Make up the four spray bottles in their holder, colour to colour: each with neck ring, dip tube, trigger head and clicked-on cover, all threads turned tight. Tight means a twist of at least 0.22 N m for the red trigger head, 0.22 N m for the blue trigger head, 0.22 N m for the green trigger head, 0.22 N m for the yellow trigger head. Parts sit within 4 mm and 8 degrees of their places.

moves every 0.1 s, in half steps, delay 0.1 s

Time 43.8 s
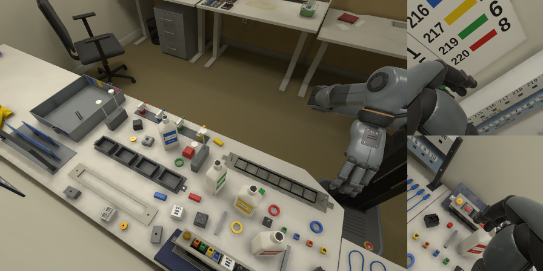C553 R597618310499600500463499407096t517487622i529606623m506607625r482607621e616633398 L658595211500600499537501593096t517513622i529394623m506393625r482393621e751573243

B500500566
B500500570
L502498500 B500500575
L502498502 B500500578
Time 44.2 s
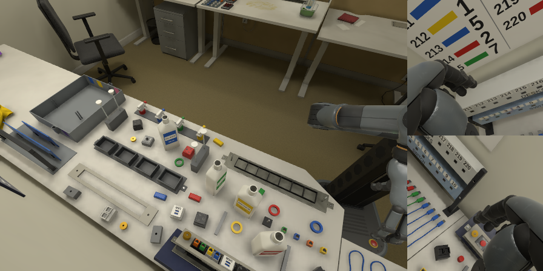C553 R607618284499600499483499402096t517487622i529606623m506607625r482607621e608633375 L687595199500600499517501599096t517513622i529394623m506393625r482393621e770573250

B500500581
B500500582
L502500500 B500500584
B500500585
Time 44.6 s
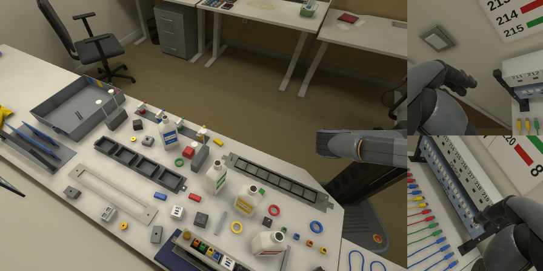C553 R626618256500600499507499400096t517487622i529606623m506607625r482607621e605633345 L724595194500600499493501600096t517513622i529394623m506393625r482393621e792573263

B500500585
B500500584
B500500582
B500500580
